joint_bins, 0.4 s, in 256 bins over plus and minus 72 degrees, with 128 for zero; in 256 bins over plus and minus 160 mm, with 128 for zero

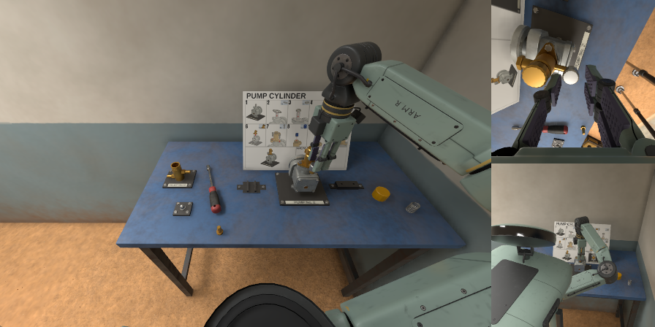R joints 65 107 -70 107 -67 103 105, 658 -56 187, 0 1 -100, -84 -54 0, 33. Torso joints 598. Base. Camera 235 24 532, 70 21 -69, 29 -96 0

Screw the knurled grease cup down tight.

127 127 127 127 127 128 47 70 128 128 128 128
